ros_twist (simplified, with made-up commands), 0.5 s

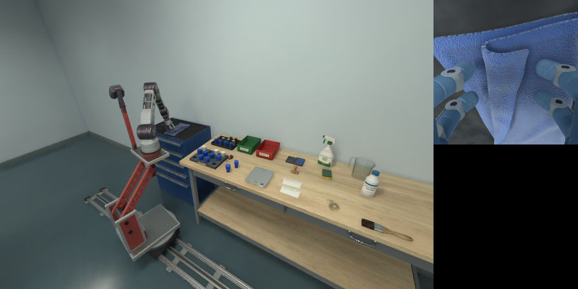R 614 395 98, 22 2 -98, -11 99 0, 63, tips 18 -40 146, 18 39 146, -18 40 147, -18 -40 147. Base. Camera -400 -1455 984, 60 64 -48, 71 -70 -5

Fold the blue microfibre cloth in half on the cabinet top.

twist: {linear: {x: 0.004, y: -0.034, z: -0.018}, angular: {x: 0.00, y: 0.00, z: 0.00}}
gripper: {position: 0.064}
thumb: {thumb_x: 0.000, thumb_y: 0.000, thumb_z: 0.000}
index: {index_x: 0.000, index_y: 0.002, index_z: 0.000}
middle: {middle_x: 0.000, middle_y: 0.000, middle_z: 0.000}
ring: {ring_x: 0.000, ring_y: 0.000, ring_z: 0.000}
cmd_vel: {linear: {x: 0.000, y: 0.000}, angular: {z: 0.000}}
